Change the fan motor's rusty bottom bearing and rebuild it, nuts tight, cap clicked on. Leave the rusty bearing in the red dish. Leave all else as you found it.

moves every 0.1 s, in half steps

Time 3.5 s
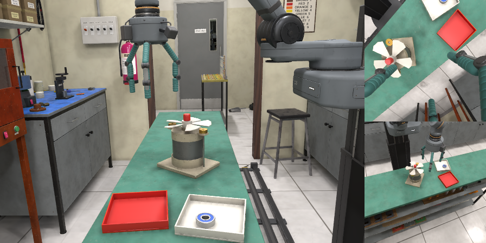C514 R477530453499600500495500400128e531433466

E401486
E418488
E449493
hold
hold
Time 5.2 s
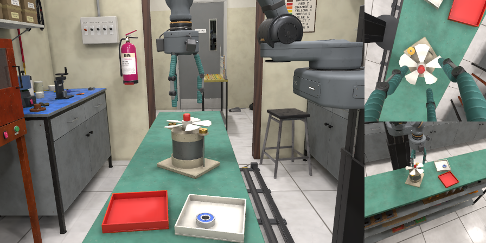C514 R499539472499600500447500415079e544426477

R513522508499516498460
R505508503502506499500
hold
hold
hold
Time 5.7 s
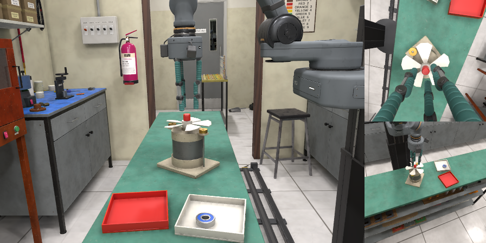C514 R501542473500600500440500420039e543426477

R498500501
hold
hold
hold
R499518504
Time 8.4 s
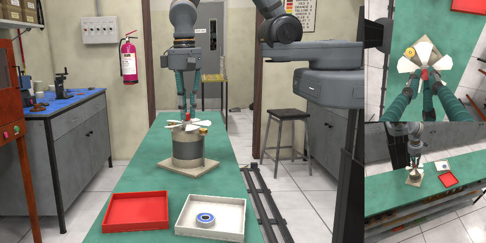C514 R501549474500600500440500420020e537429477

R502474499
R500474500
R500482500
hold
hold
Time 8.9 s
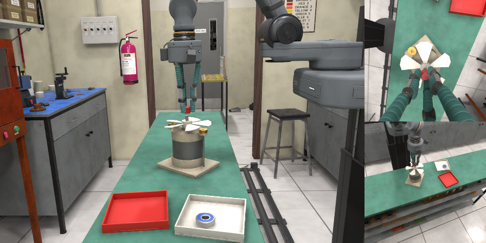C514 R501545474500600500440500420020e541427477

hold
R501494510500502500500
R505486523500508500500
R514492552500520500500
R523502579500532500500
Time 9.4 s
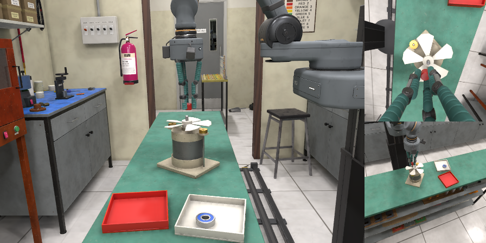C514 R503543481500600501433500426020e543426480

R526516597500542500500
R526524603500550500500
R528534602500554500500
R527540600502556499500
R526550597502556499500
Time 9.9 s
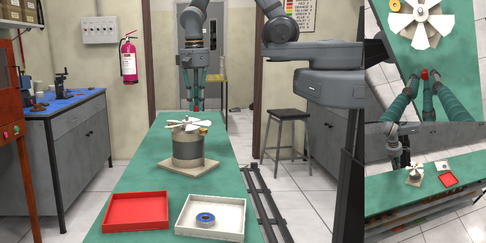C514 R510552509501600500406500466020e542428497

R522558591502556499500
R520568584503554501500
R519576574503554501500
R517586560503554501500
R511592549503554501500
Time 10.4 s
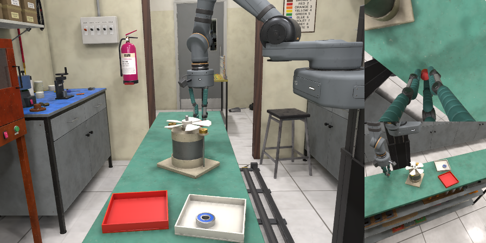C514 R516572529500600499401501516020e533441517

R506590532503550501500
R503584518503546501500
R500560506503532501500
R498536501500520500500
R499516498
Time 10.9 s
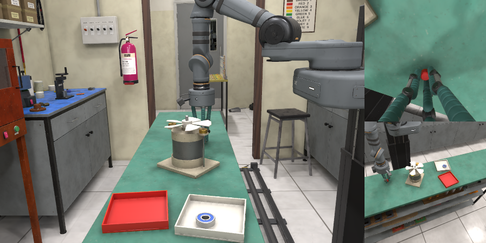C514 R517589532500600500411501546020e525456526

hold
hold
R499502498500500500512
hold
hold
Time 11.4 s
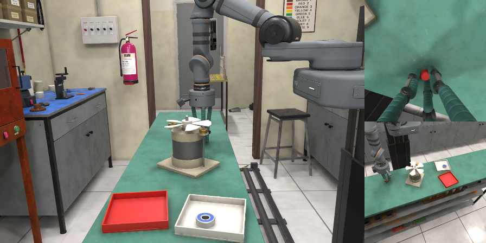C514 R517589532500600500411500546028e525457526

hold
hold
R500498500
hold
hold
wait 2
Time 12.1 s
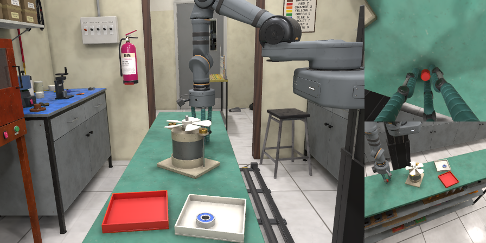C514 R517589532500600500411500546032e525457526

R500482500
R498460501500500500512
R499432496500502500500
R498416488500506500500
R494410475500512500500
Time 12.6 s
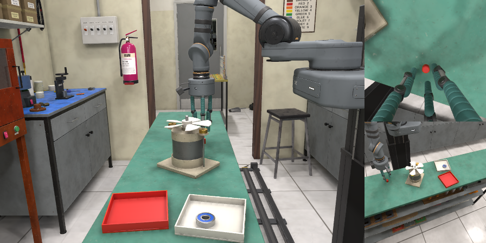C514 R516576531499600500412499548044e531445521

R490414461499516498500
R487420445499518498500
R481424433499520498500
R479434421499522498500
R477444413499522498500
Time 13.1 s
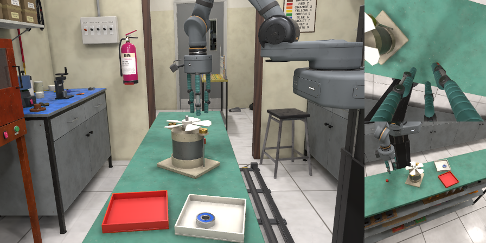C514 R512554516500600500422500562044e540431501

R477454407500520500500
R474462405500520500500
R475468401499522498500
R473476400499520498500e502494439
R473484400500518500500
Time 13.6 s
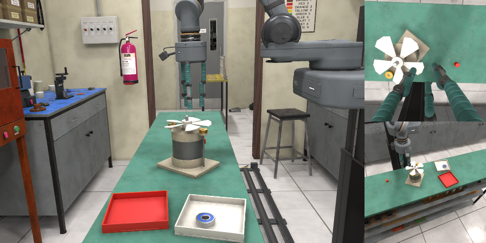C514 R505544490500600501435499576044e543426481

R475492407498518501500
R481500426498514501500
R487506452498508501500
R493504477
hold
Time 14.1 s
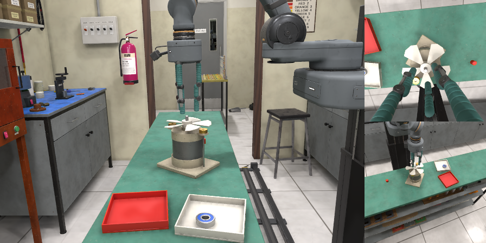C514 R501544473500600501443500582044e541427471

hold
R500500500500500500500
hold
hold
hold
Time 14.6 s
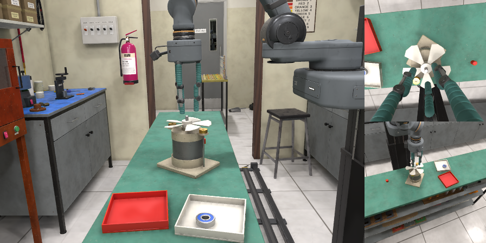C514 R501544473500600500443500582044e541427471

hold
R501500502
hold
R501500502
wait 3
R500522500
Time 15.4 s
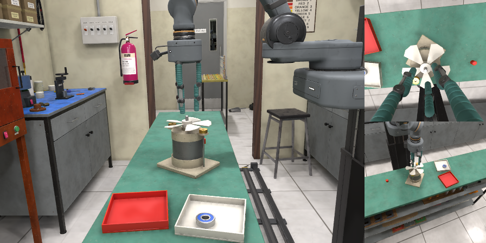C514 R501544474500600500443500582044e541427471

R499540503
R499544503
R500534500
R502518499
R500504500
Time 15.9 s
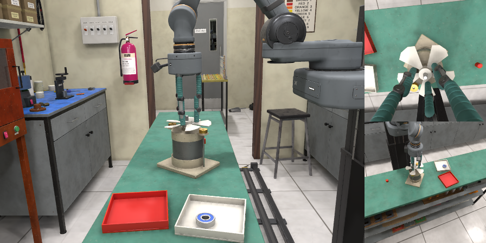C514 R501553474500600500443500582044e534430471

hold
R498500501500500500478
hold
hold
hold
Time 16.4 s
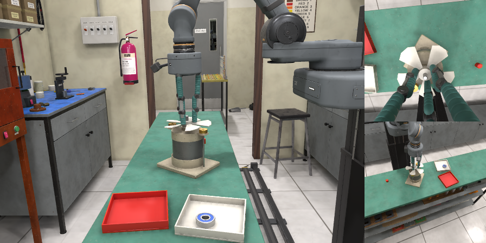C514 R501553474500600500443500582031e534430471

hold
R500500500
hold
hold
R500500500500500500490
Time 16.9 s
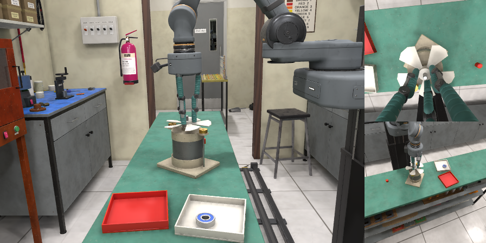C514 R501553474500600500443500582030e534430471

hold
hold
hold
R500492500
R500482500
R500466500
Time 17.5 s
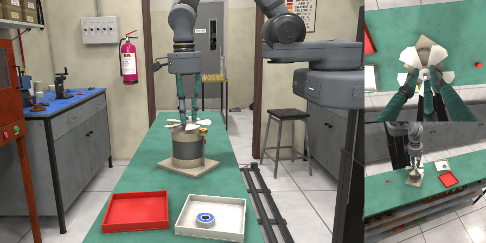C514 R501552474500600500444500583029e535430471

R500456500
R500452500
R500456500
R500470500
hold
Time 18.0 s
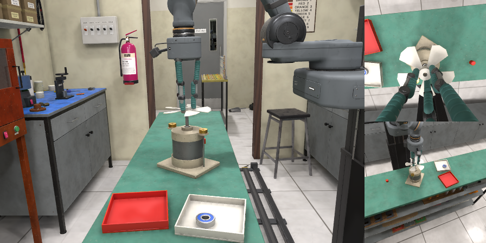C514 R501542474500600500443500583029e543426471

R500504500
hold
R500500500
R502486506500502500500
R504476513
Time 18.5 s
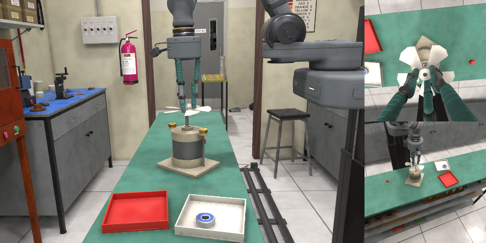C514 R501541474500600500444500583029e543426471

R508478539500504500500
R514492565500508500500
R518506584500512500500
R522514596500516500500
R523522600499518498500
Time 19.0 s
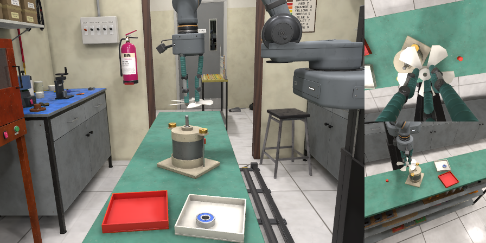C514 R505540492500600500451500587029e546425481

R522526598500518500500
R519530595502518499500
R521534592502518499500
R521538594502520499500
R521540594501520502500
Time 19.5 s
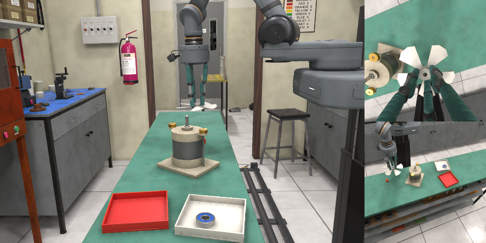C514 R511548518501600500467501594029e543429499

R519540593501518502500
R520544590503518501500
R519548586502518499500
R519552586502518499500
R518556584503518501500
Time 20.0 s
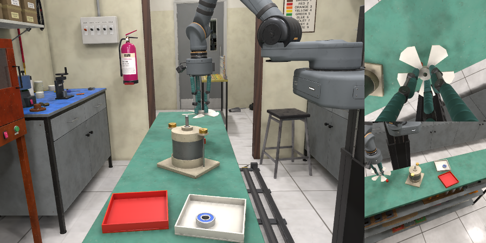C514 R516561542501600499484501599029e539439519

R518560583503518501500
R515566575503518501500
R515572567503518501500
R509572549503516501500
R505564530501512502500
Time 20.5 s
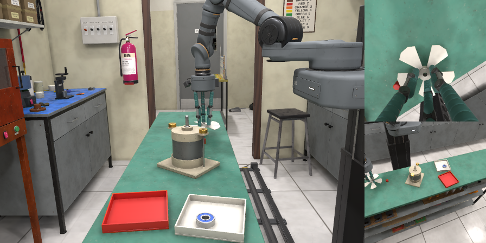C514 R520579561500600500500500600029e538454538

R502548512502508499500
R499530503502506499500
R497512499
hold
hold
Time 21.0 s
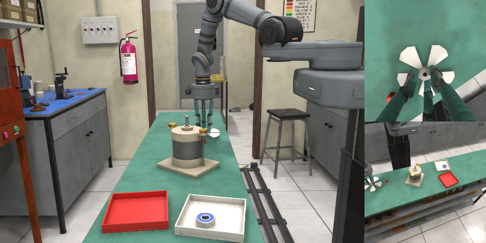C514 R520587563500600500505500600029e536460541

R502500499500500500513
hold
hold
hold
hold
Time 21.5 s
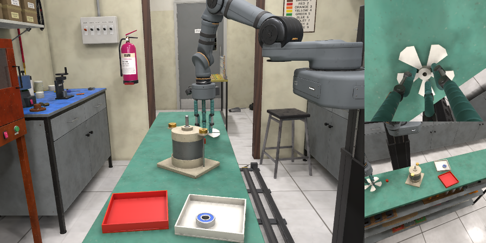C514 R521587563500600500505500600043e537460541

hold
hold
hold
R497482499
R496462495500500500496
R491446478
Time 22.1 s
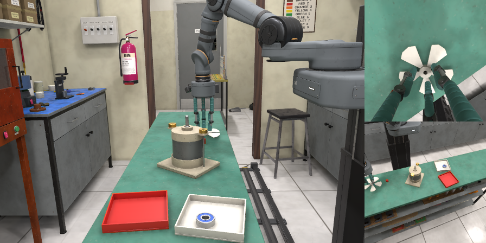C514 R520583562500600501505499600041e537457539

R486438456e502444460
R476436436500498500500
R470440424
R465448415
R462454407
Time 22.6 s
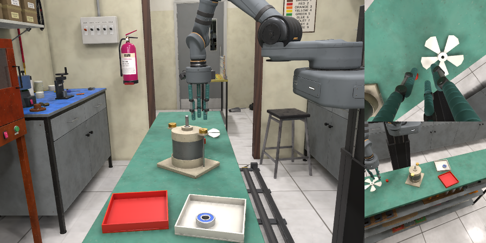C514 R513567545500600501504499600039e536443523

R464460406497498499500
R465464408
R462468407
R462470405500498500500
R461472403
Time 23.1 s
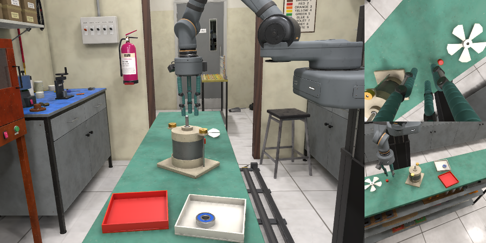C514 R503557520500600501503499600039e534435502

R461474403
R461478403
R462482405
R462486405500498500500
R464492413
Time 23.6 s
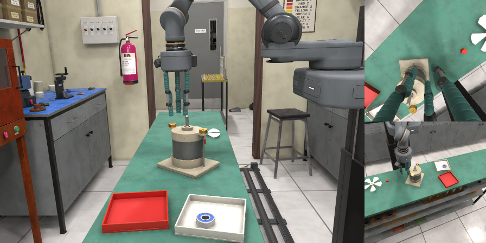C514 R493551494500600501502499600038e531433482

R475504434
R484512461
R493510485
hold
hold
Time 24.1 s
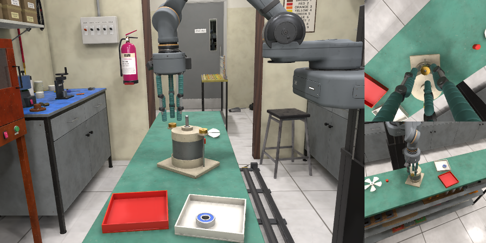C514 R489553484500600501502499600038e528435476

R500512500
R500524500
R500526500
R500520500
R500510500
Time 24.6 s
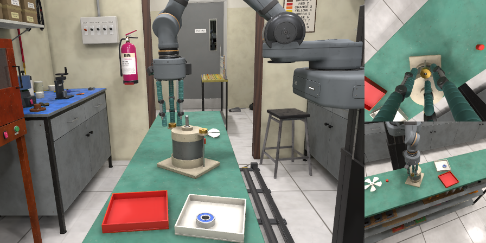C514 R489557484500600501502499600038e525437477

hold
R501500502
R501500502500500500479
hold
R500500500
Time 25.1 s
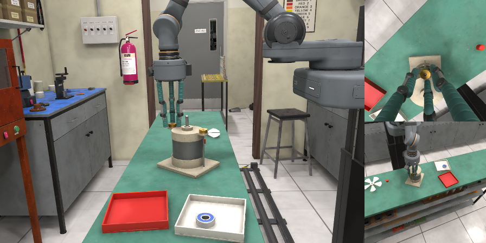C514 R489558484500600501502499600030e525437477

hold
hold
hold
hold
hold
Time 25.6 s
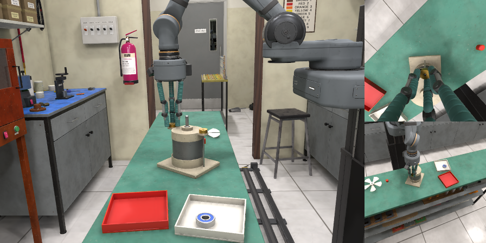C514 R489558484500600501501499600024e525437477

R499500498500500500490
hold
hold
hold
hold
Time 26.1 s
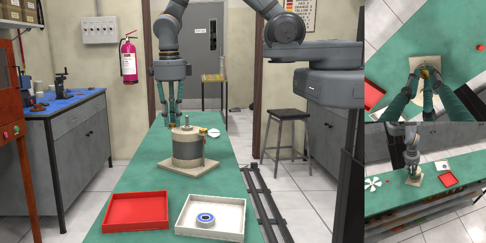C514 R489558484500600501501499600023e525437477

R499500498499464498500
R499500498497426499500
R500500500497400499500
R500500500497392499500
R500500500497388499500
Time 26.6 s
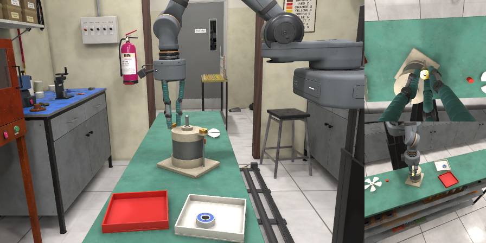C514 R489558484500600501432499573023e525437478

R500500500497388499500
R500500500497386499500
R500500500497388499500
R500500500499388498500
R500500500499388496500
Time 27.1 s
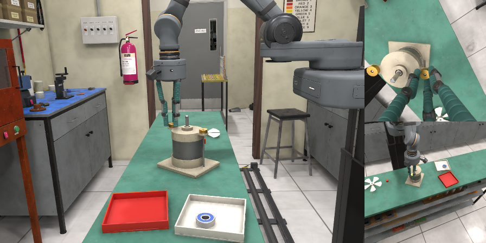C514 R489558484499600501403499478023e525437480

R500500500499386496500
R500500500499388498500
R503500501499388498500e505506515
R501500502499386498500
R501500502499386498500
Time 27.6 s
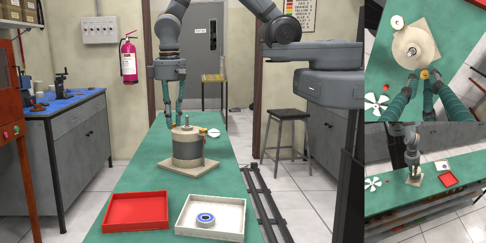C514 R489558484499600500471500404023e526438483

R501500502499388498500
R501500502499388498500
R501500502499388498500
R501500502499388498500
R501500502501388497500
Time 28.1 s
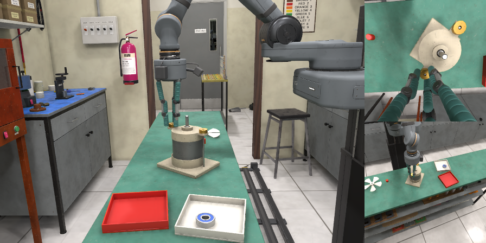C514 R489558484499600500567501426023e527438485

R501500502501386497500
R499500503501386497500
R499500503501386497500
R499500503501388497500
R499500503501386497500
